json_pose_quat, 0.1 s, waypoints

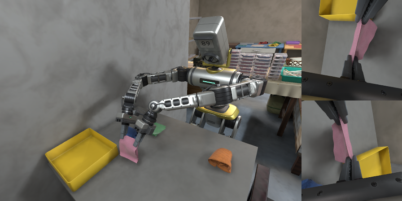R 629 -220 126, 59 23 -77, 79 6 61, 3. L 622 -122 125, 61 -14 -78, -79 -6 -61, 3. Base. Camera 943 330 637, -63 -63 -45, -68 73 -8
{"right": {"position": [0.629, -0.220, 0.126], "rotation": [0.154, 0.618, 0.711, 0.299], "gripper": 0.003}, "left": {"position": [0.622, -0.122, 0.125], "rotation": [0.176, -0.670, 0.663, -0.284], "gripper": 0.003}, "base": [0.000, 0.000, 0.000]}

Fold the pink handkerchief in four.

{"right": {"position": [0.630, -0.220, 0.125], "rotation": [0.154, 0.619, 0.711, 0.297]}, "left": {"position": [0.621, -0.122, 0.125], "rotation": [0.171, -0.672, 0.663, -0.280], "gripper": 0.004}}
